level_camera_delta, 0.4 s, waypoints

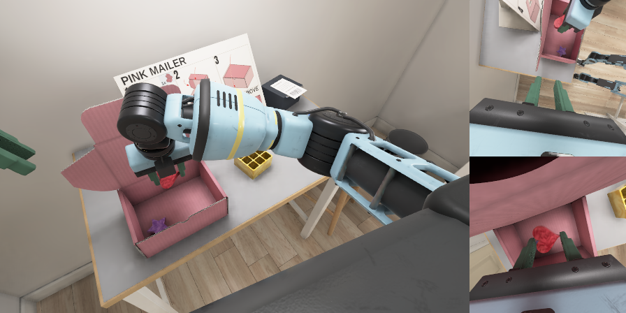R -151 430 316, -7 98 17, 91 -1 42, 48. L -333 279 236, 26 95 16, 51 0 -86, 26. Base. Camera 1363, 0 76 65, 100 0 0

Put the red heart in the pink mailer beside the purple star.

R464576492500489501490 L500500500
